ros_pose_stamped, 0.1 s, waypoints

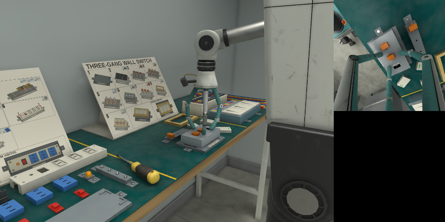R 383 -420 52, 0 0 -100, 52 -85 0, 53, tips 0 -29 200, 34 20 199, -27 15 200. Base. Camera -28 354 359, 57 -77 -27, -80 -59 1
pose: {position: {x: 0.3834, y: -0.4200, z: 0.0524}, orientation: {x: 0.963, y: 0.269, z: -0.001, w: 0.001}}
gripper: {position: 0.0532}
thumb: {thumb_x: 0.0000, thumb_y: -0.0286, thumb_z: 0.1998}
index: {index_x: 0.0337, index_y: 0.0200, index_z: 0.1994}
middle: {middle_x: -0.0271, middle_y: 0.0154, middle_z: 0.1996}
base: {forward: 0.0000, left: 0.0000, turn_left: 0.000}

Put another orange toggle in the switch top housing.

pose: {position: {x: 0.3834, y: -0.4200, z: 0.0624}, orientation: {x: 0.963, y: 0.268, z: 0.000, w: 0.002}}
gripper: {position: 0.0471}
thumb: {thumb_x: 0.0000, thumb_y: -0.0266, thumb_z: 0.1988}
index: {index_x: 0.0307, index_y: 0.0180, index_z: 0.1984}
middle: {middle_x: -0.0241, middle_y: 0.0144, middle_z: 0.1986}
base: {forward: 0.0000, left: -0.0001, turn_left: 0.000}
